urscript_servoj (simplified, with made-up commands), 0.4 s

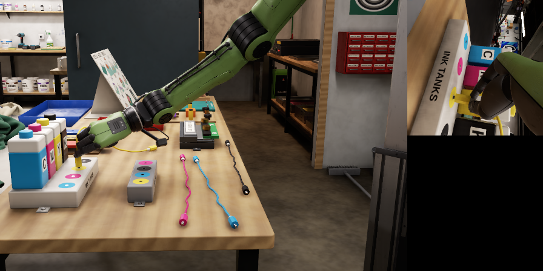R joints 4 39 39 18 -21, 455 -629 79, 40 -74 -54, 91 41 10, 0, tips 12 38 123, 16 56 124, 6 45 63, -10 43 56. Torso joints 935. Base. Camera 961 337 388, -67 -70 -24, -72 69 1
servoj([0.0678, 0.6863, 0.6838, 0.3066, -0.3706])
rq_move(255)
set_thumb([0.012, 0.038, 0.123])
set_index([0.016, 0.056, 0.124])
set_middle([0.006, 0.045, 0.063])
set_ring([-0.010, 0.043, 0.056])
set_torso([0.935])
set_base([0.000, 0.000, 0.0000])

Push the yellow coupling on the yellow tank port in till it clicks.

servoj([0.1088, 0.6678, 0.5756, 0.3997, -0.3618])
set_thumb([0.017, 0.058, 0.115])
set_index([0.020, 0.035, 0.115])
set_ring([-0.010, 0.043, 0.057])
set_base([0.000, 0.000, -0.0002])
